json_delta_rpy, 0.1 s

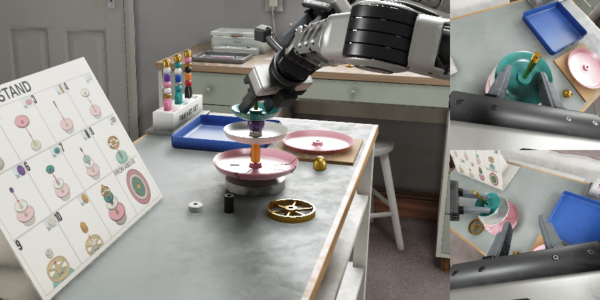R 505 -296 270, 64 42 -64, 55 -83 0, 46. L 555 -102 165, 50 -58 -65, -76 -66 0, 46. Base. Camera 352 1195 484, 19 -94 -30, -98 -20 0

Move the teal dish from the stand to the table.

{"left": {"rotation": {"roll": 0.1, "pitch": -0.2, "yaw": 0.0}}}
